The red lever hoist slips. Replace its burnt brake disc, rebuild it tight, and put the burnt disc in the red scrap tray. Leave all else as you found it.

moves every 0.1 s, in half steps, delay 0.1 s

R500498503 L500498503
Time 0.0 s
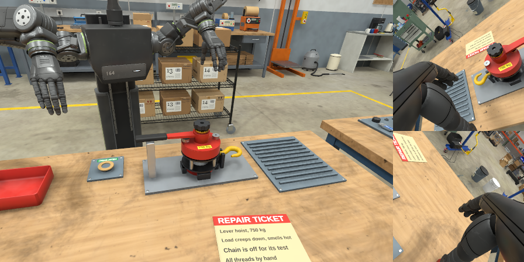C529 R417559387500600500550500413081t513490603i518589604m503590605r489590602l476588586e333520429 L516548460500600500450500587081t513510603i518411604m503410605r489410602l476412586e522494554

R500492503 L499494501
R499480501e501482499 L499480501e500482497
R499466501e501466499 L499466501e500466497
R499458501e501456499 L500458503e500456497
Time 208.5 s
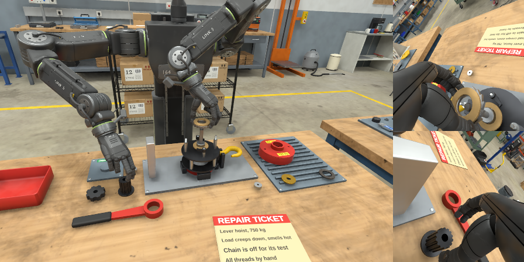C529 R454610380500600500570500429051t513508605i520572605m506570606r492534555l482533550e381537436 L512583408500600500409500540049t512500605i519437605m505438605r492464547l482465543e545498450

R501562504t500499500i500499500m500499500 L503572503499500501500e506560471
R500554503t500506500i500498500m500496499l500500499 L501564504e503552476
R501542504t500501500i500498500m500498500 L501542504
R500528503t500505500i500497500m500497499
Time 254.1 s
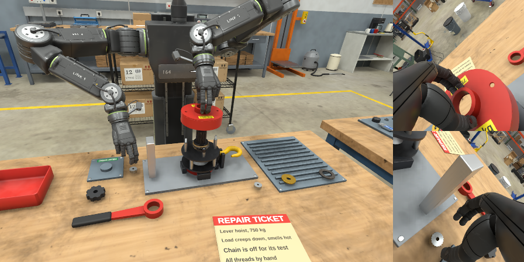C529 R453613403500600501549501413044t512510604i520567605m505567605r492534556l482533550e376535441 L509567409500600500475500597041t513489605i520436605m506435606r492464547l482465543e569495460

hold
hold
hold
hold
hold
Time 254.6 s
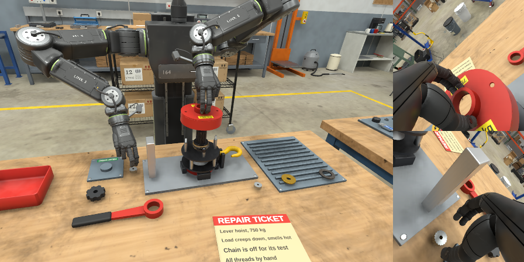C529 R453613403500600500549500413044t512510604i520567605m505567605r492534556l482533550e376535441 L509567409500600500475500597041t513489605i520436605m506435606r492464547l482465543e569495460

R504498502 L503498503t500478495m500511496r500499500
R506498500 L506498503
hold
R504498502
hold
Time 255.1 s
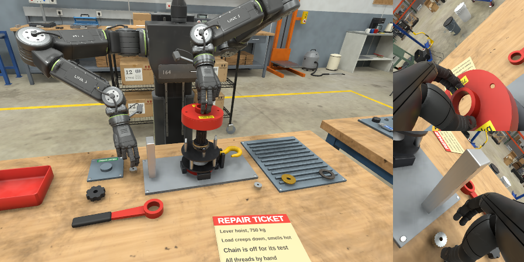C529 R454613402500600500549500413044t512510604i520567605m505567605r492534556l482533550e377535440 L510567409500600500475500597041t513489604i520436605m506435605r492464547l482465543e569495460

hold
R500502503t500501500 L500500503
R501518504t500505500i500495500m500495500 L501510501499498499500
R500536506e503530497 L500524500e496506493
R500548506t500503500i500499500m500499500e503542497 L500544500e490522480
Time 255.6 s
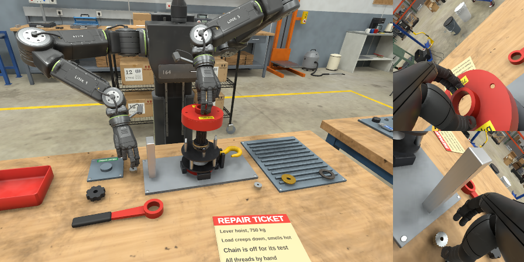C529 R454616403500600500549500413038t512514605i520564605m505564605r492534556l482533550e377537440 L510569408500600499474501597041t513489604i520436605m506435605r492464547l482465543e569496459

R501548504t501509499i500496500m500496499r500500499l500500499e503544500 L501558501e491530476
R500540503497500500500t500502500i500499500m500499500r499500500l500501500 L501564501e491536473
R503528503t501509499i500494499m500495499r500500499l500500499 L503562503e491534476
R500516503t500497500i500501500m500501500r500500501l500500501 L503552503t502478496m499511497
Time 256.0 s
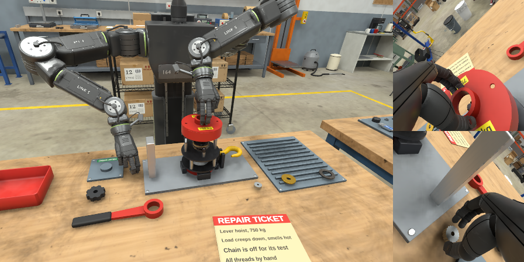C529 R454623403500600500549500413030t513519604i520561605m505561605r491534555l482533550e378543440 L510579408501600499474501597041t512489604i520436605m506435605r492464547l482465543e567501455

L501544504
Rm500502501 L501540504
L501538504
R503498503r500500499 L503536503
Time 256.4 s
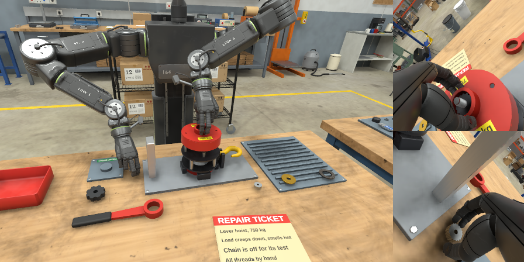C529 R454624403500600500549500413034t513516604i520563605m505563605r492534556l482533550e378543440 L510588408501600499474501597041t513489604i520436605m505435605r492464547l482465543e566506452

L503530503
L501526501
L500520503
L503514503
